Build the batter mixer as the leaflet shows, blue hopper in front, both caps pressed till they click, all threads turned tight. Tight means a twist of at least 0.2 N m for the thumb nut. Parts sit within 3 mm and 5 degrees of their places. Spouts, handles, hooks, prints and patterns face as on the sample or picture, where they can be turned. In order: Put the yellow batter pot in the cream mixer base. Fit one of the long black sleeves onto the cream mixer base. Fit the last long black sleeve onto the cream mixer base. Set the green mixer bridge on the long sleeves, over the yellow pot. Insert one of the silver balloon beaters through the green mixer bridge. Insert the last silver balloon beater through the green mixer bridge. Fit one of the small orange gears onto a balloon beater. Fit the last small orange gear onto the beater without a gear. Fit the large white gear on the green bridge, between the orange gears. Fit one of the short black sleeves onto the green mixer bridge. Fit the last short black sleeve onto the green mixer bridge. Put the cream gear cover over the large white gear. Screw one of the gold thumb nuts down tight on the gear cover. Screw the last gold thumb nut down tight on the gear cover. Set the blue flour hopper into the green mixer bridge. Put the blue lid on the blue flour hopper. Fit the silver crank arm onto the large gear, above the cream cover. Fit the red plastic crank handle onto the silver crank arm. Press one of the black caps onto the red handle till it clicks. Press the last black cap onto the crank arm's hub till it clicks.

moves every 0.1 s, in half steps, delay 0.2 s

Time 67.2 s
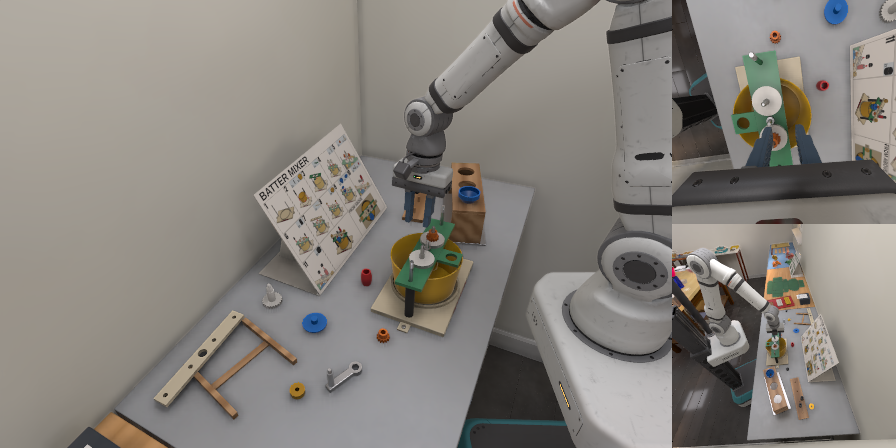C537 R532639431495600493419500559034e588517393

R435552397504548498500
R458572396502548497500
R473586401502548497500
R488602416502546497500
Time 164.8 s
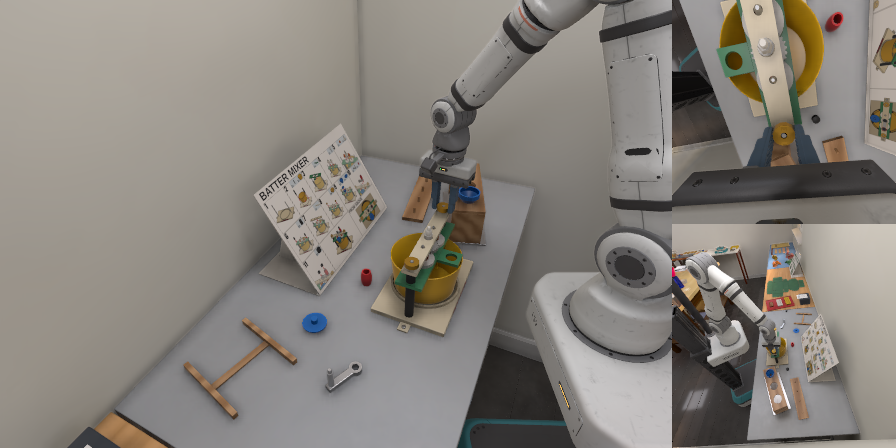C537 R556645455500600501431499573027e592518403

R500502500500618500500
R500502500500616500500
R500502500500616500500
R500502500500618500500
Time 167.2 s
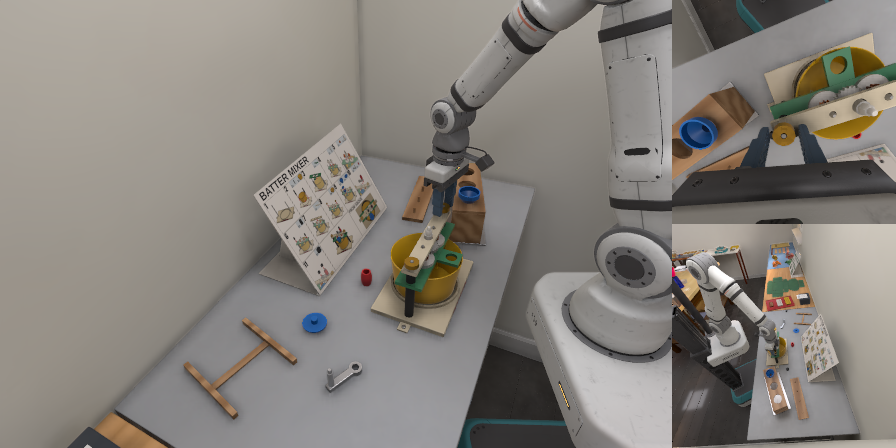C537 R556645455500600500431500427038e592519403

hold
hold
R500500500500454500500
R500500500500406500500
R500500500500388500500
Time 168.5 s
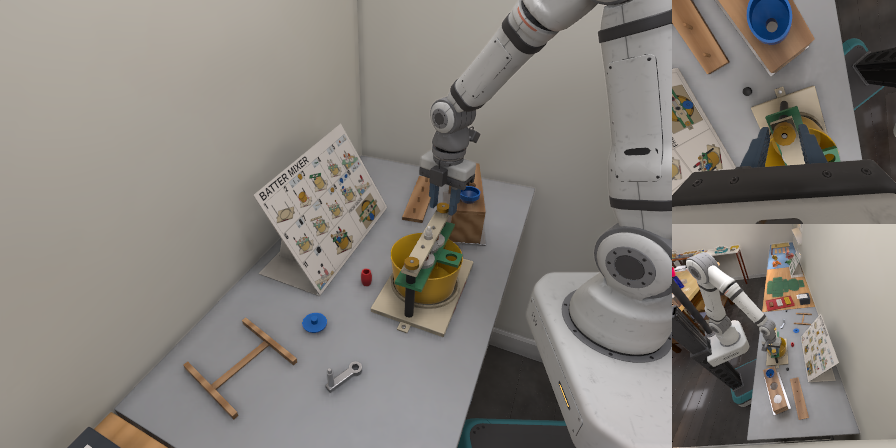C537 R556645455500600500586500449038e592519403

R501498498500386500500
R502498501500386500500
R502500501500386500500
R500500500500386500500
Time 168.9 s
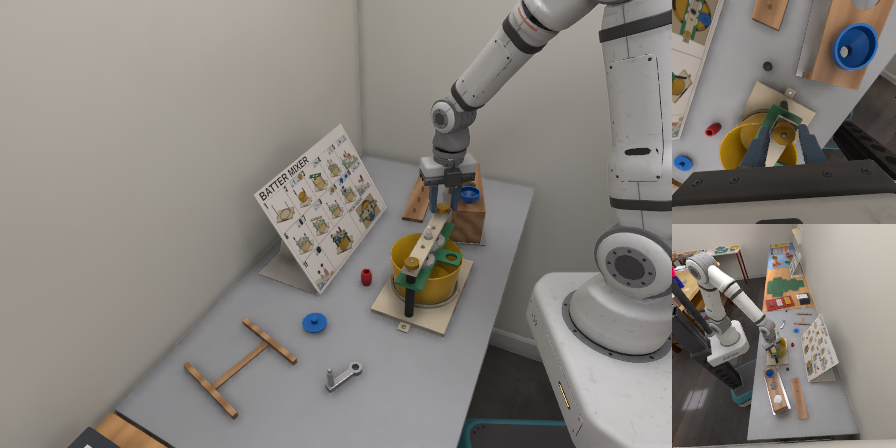C537 R556645455500600500592500540038e592518403

R500500500500386500500
R500500500500386500500
R500500500501386498500
R500500500501386498500
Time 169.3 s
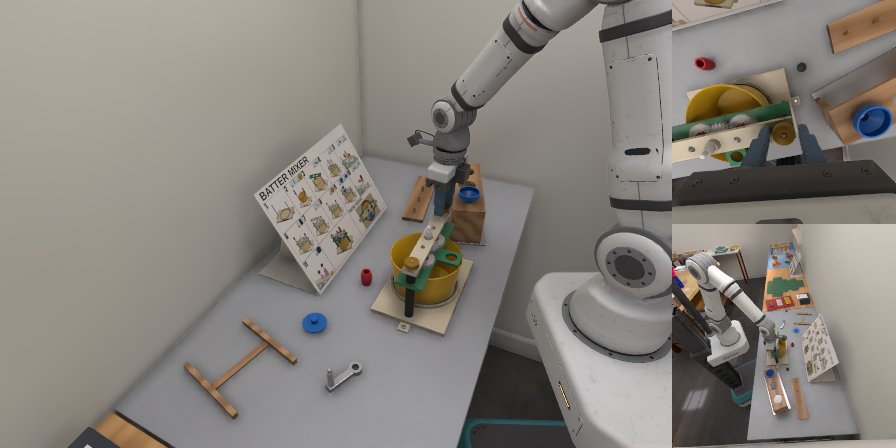C537 R556645454499600500541500591038e592519403

R500500500500386500500
R500500500500386500500
R499500502500386500500
R500498500500386500500
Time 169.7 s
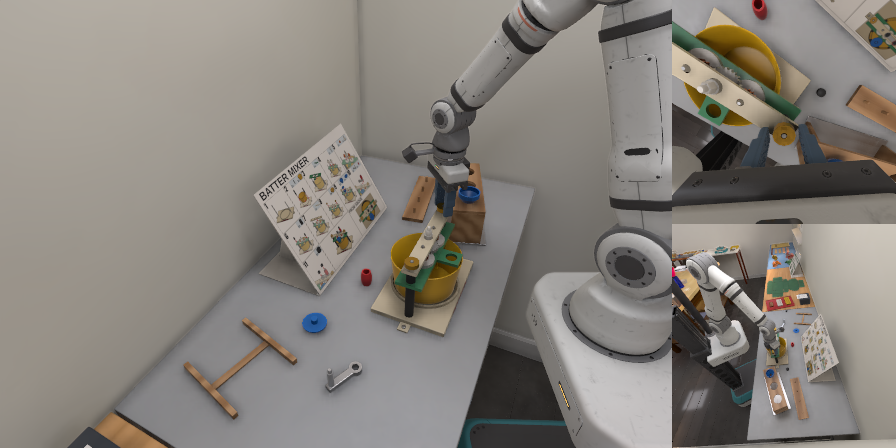C537 R556645455500600501450499587038e592519403

R500498500500386500500
R500500500500386500500
R500500500500394500484
R500502500500432500500
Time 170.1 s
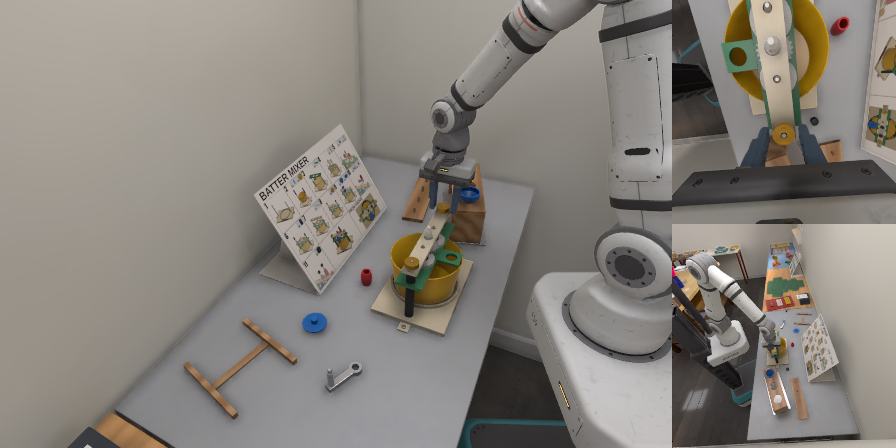C537 R556645455500600500405500531038e592519403

R500502500500482500500
R500502500500542500500
R500502500500588500500
R500502500500608500500
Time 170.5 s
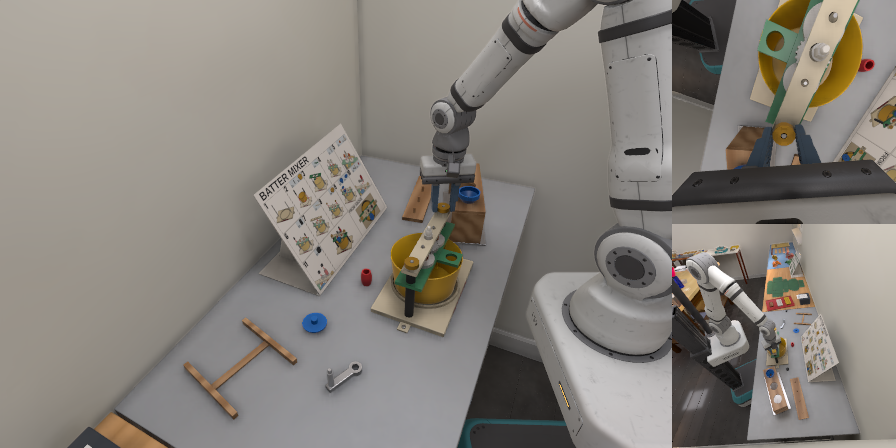C537 R556646455500600500401500515028e592519403

R500502500500612500493
R500502500500612500504
R500502500500612500500
R500502500500612500500
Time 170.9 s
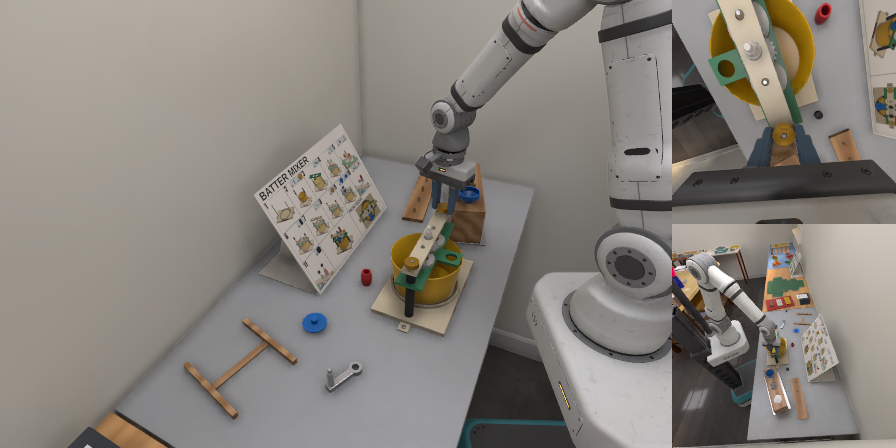C537 R556646455500600500450500586028e592519403

R500502500500612500500
R500502500500612500500
R500502500500614500500
R500502500500614500500
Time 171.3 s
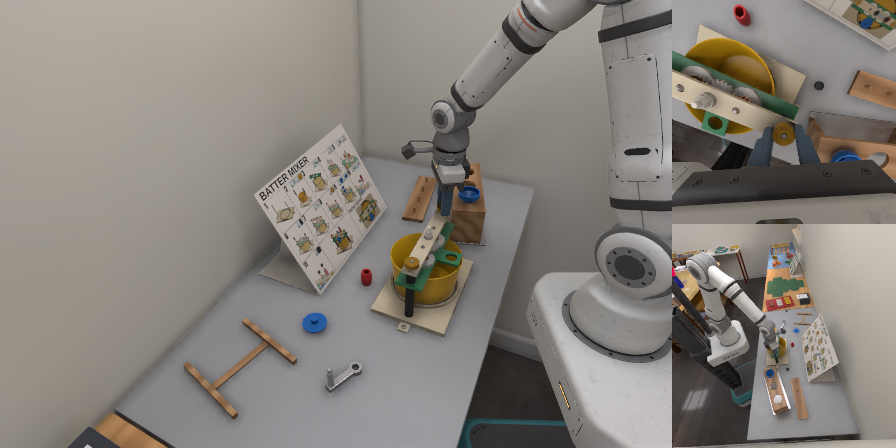C537 R556646454500600500528500596028e592519403

R500502500500612500500
R500502500500612500500
R500502500500612500500
R500502500500612500500
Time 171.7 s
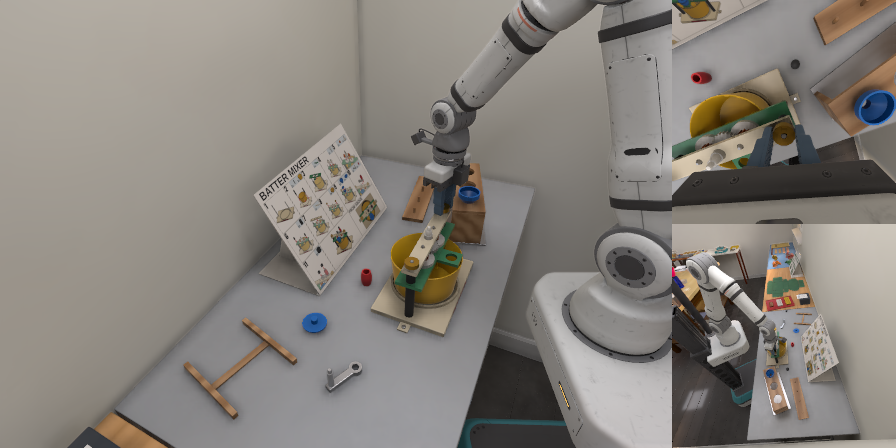C537 R556646454500600500589500545028e592519403

R499500502500612500500
R499500502500614500500
R499500502500612500500
R499500502500612500500
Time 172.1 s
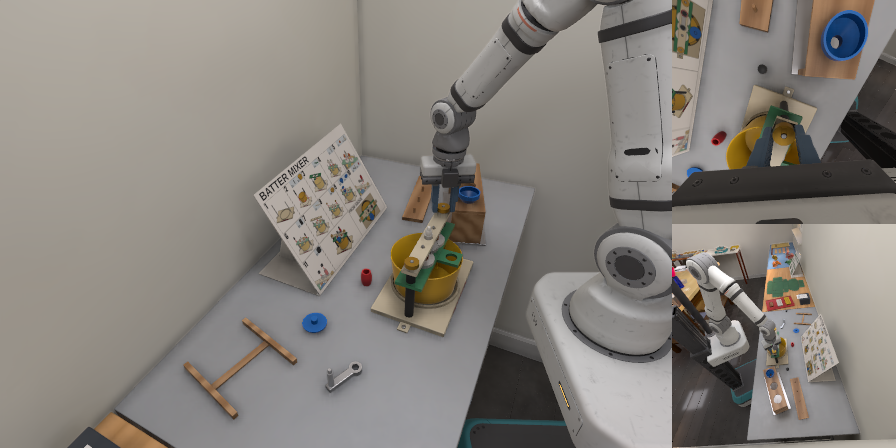C537 R556646454500600500597500474028e592519403

R499500502500612500500
R499500502500610500500
R499500502500610500500
R499500502500612500500
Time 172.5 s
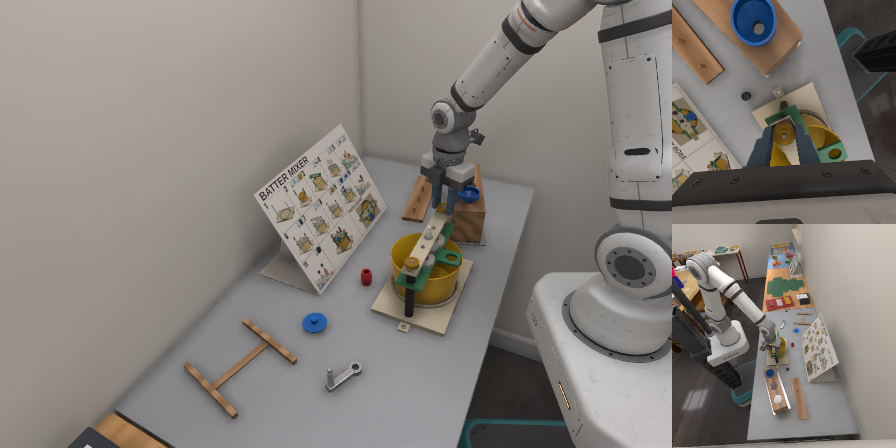C537 R556646454500600500539500408028e592519404

R500500500500604500500
R500500500500568500500
hold
R502500501500510500500
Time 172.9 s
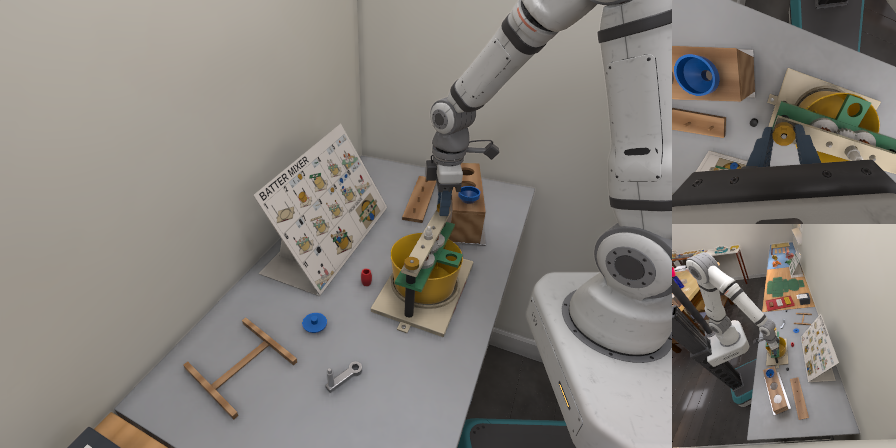C537 R556646455500600500482500402029e592519403

hold
R500500500500504500510
hold
hold
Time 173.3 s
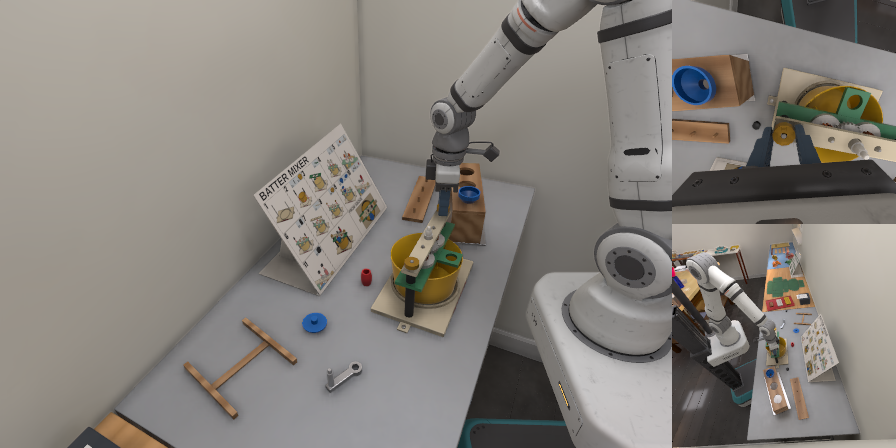C537 R556646455500600500481500402029e592519404

hold
hold
hold
R502496501
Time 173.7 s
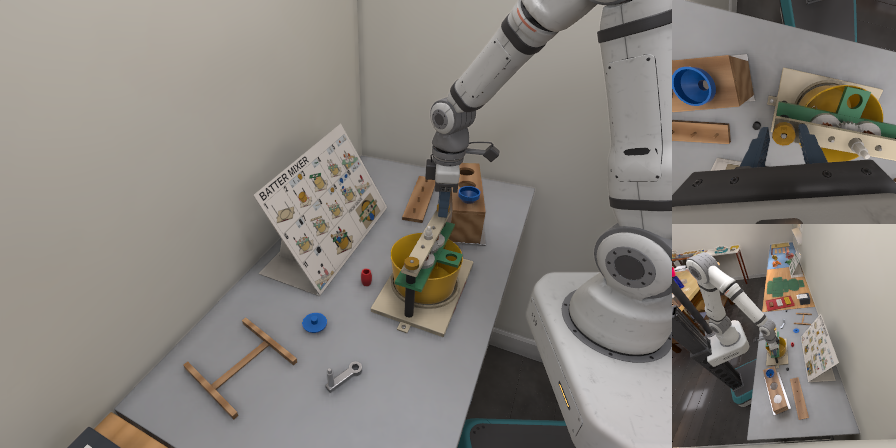C537 R556646455500600500480500402039e592519404

R502476504500498500500
R509454511
R531450536500504500500
R555462565500512500531
R570480585500516500500
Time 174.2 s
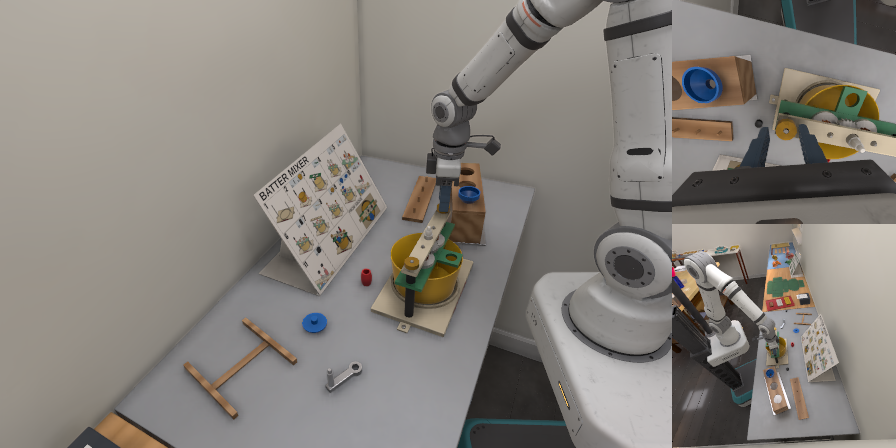C537 R557639456500600500480500402039e596517401

R575498588500516500500
R571522583500516500500
R560544571501514498500
R535554544501508498500
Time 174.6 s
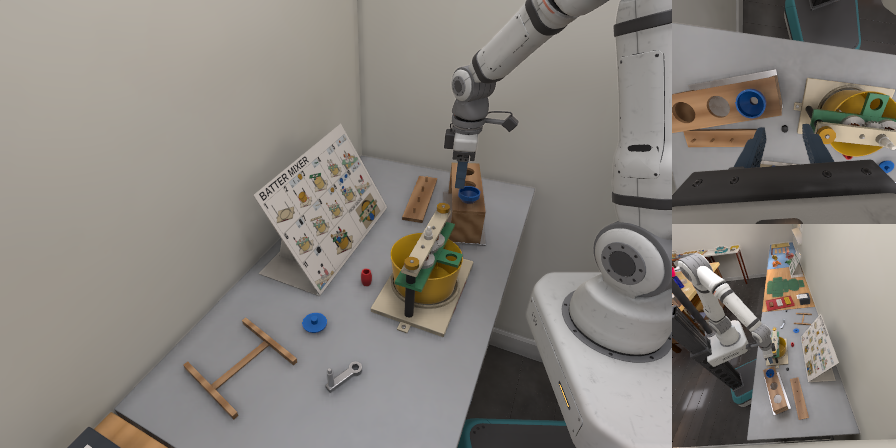C537 R572636474499600500469500405057e600519409

R511552515501504498500
R502534501
hold
hold
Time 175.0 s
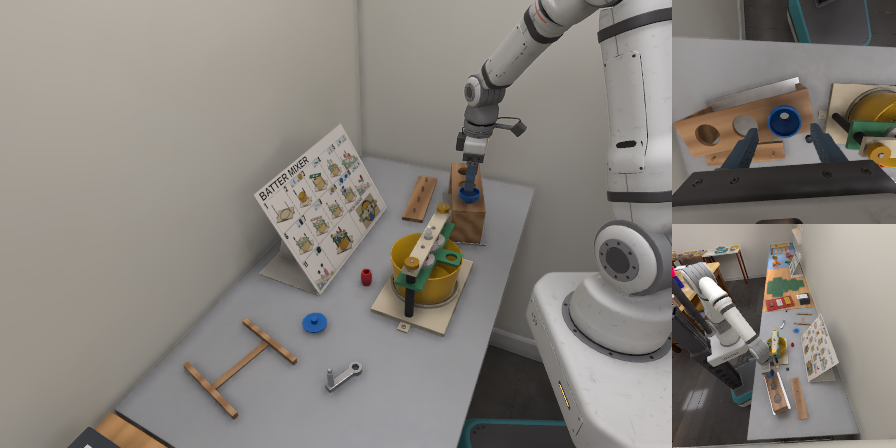C537 R579647481500600500464500407070e599524418

R498500499
hold
hold
R500514500
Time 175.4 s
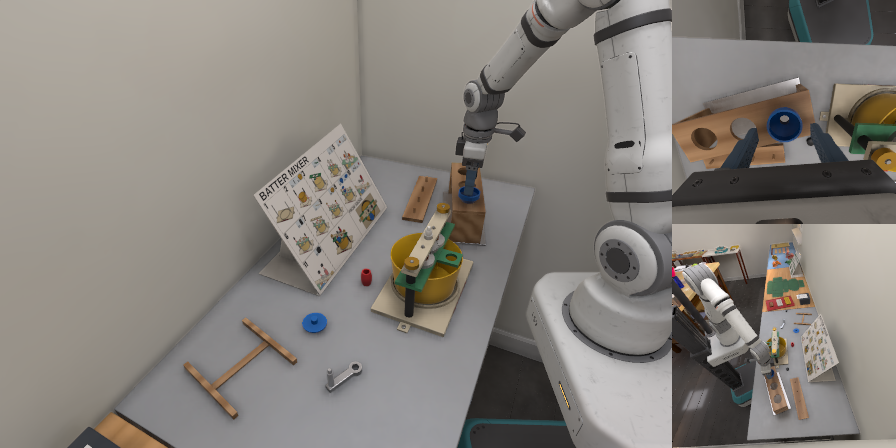C537 R579647481500600501464500407070e599524419

R500528500
R500534500
R501528498500500500460
R500516500500500500460
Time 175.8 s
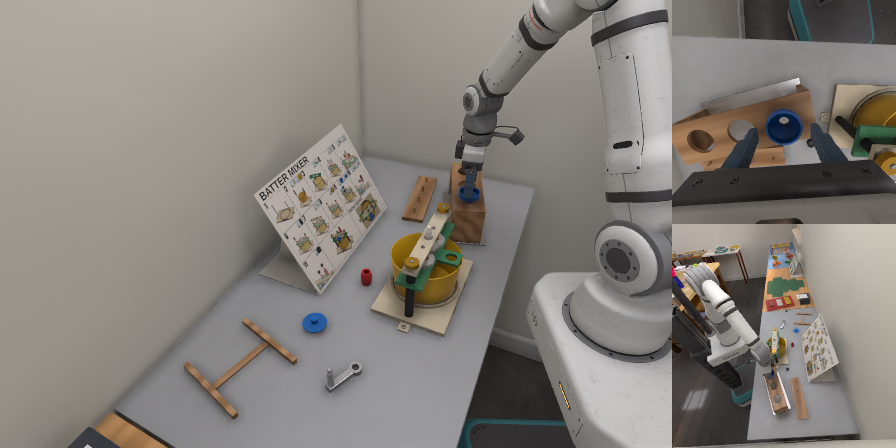C537 R578651481500600500464500407070e598525422

R500506500500500500460
R500502500500500500460
R500500500500500500490
R500500500500500500490
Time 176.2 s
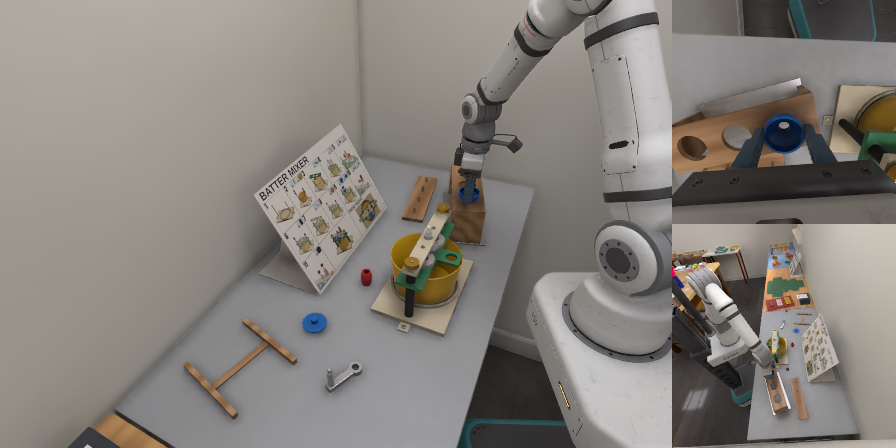C537 R579654481500600500464500407052e597526423

R500500500500500500490
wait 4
R498468499
R495438489
R480426452500504500500
R464436412500506500500
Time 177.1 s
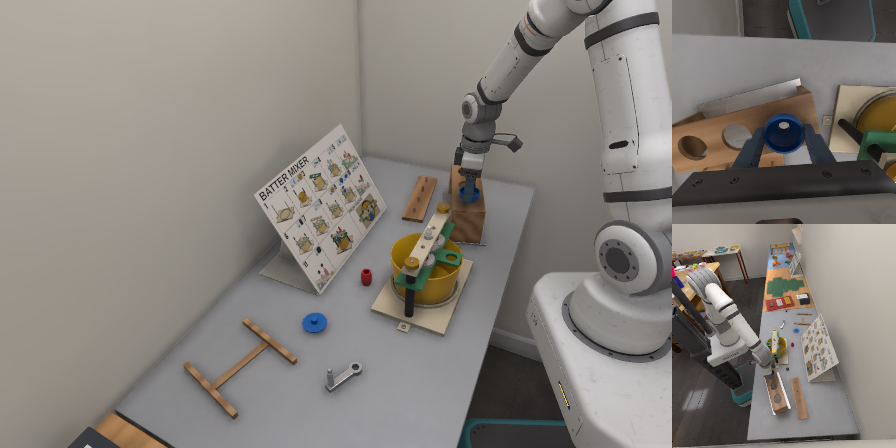C537 R578650481500600500464500407052e599524418

R453454385500508500500
R450470375499508502500
R450486373497508501500
R450498373497510501500
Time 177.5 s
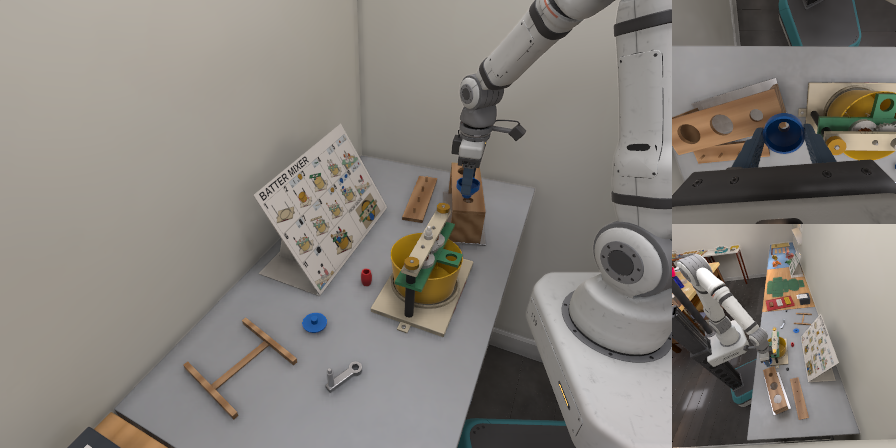C537 R570638462500600501459501409052e601516398

R450512373497510501500
R452526379499508502500
R464540412
R479546446499504502500
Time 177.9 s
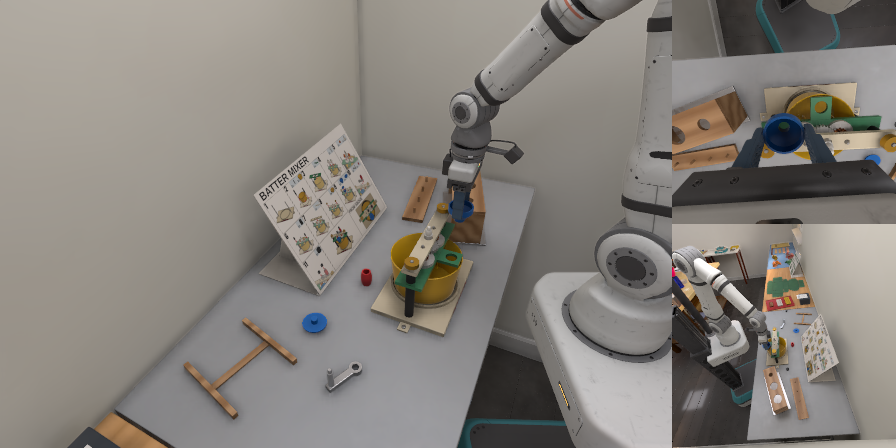C537 R559640432500600501453501412052e602513386

R489540478
R496524492
R498510499
hold
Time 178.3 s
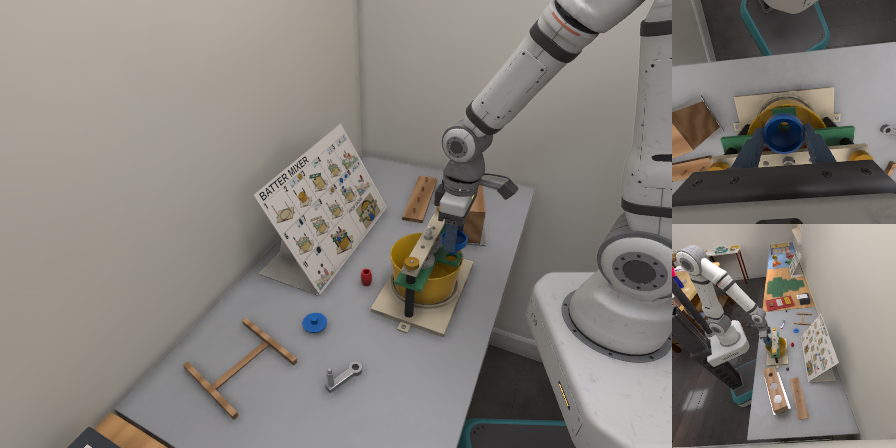C537 R555647425499600500451500413052e597514388

hold
hold
R500502500
R502506501
R502508501
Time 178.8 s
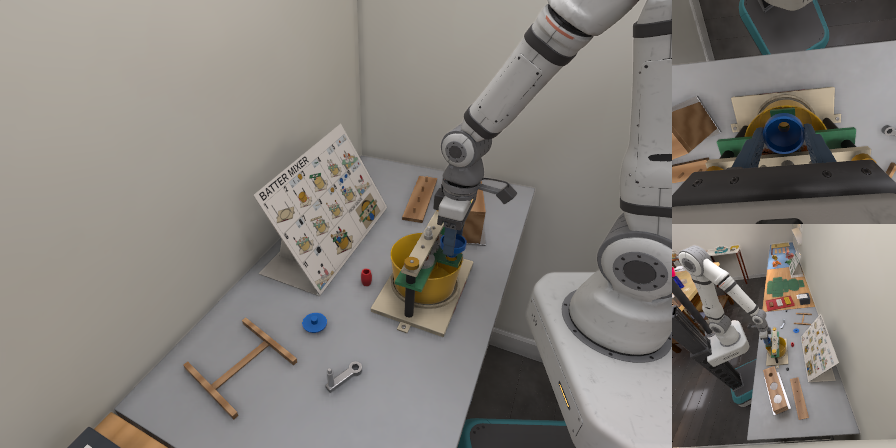C537 R555648425499600500451500413052e596514389

R500510500
R500510500
R500512500
R500512500
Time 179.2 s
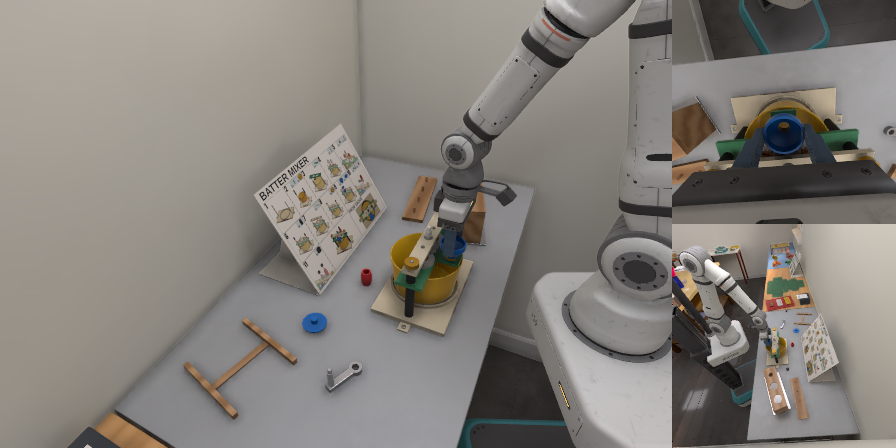C537 R555650425499600500451500413052e595515390

R501510498
R501510498
R500506500
R499504502500500500513
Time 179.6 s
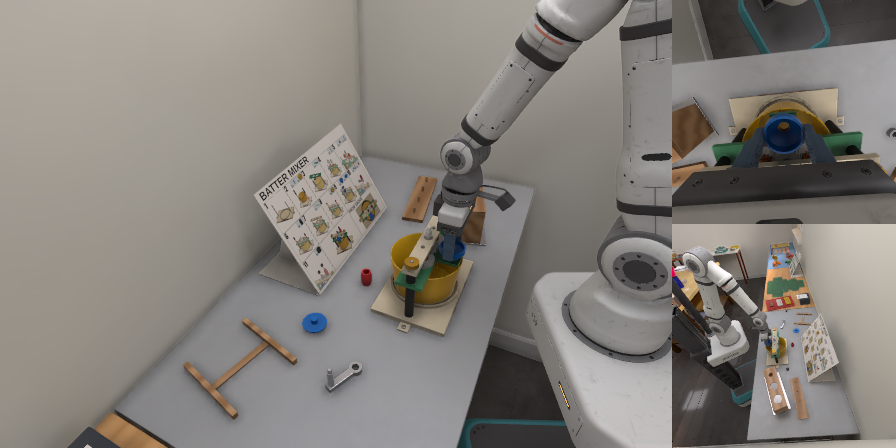C537 R556652425499600500451500413052e593515392

R500502500
R500500500
hold
hold
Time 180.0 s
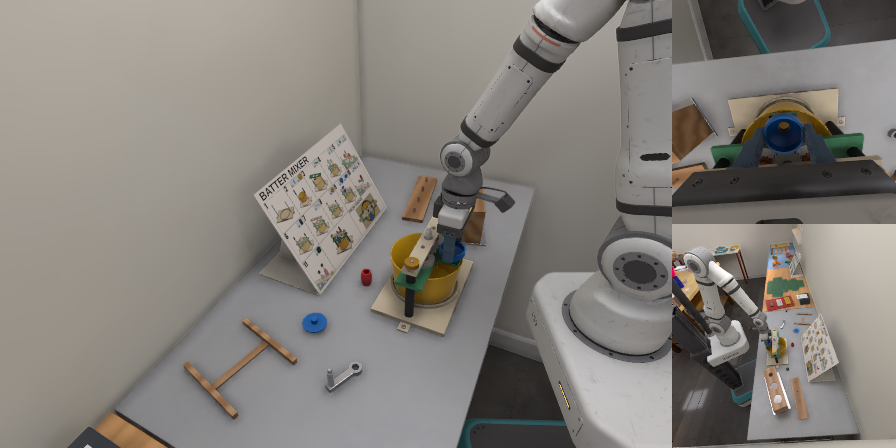C537 R555653425499600500451500413058e592516392

hold
hold
R500472500500496500500
R494442498500488500500
R474416492500470500500
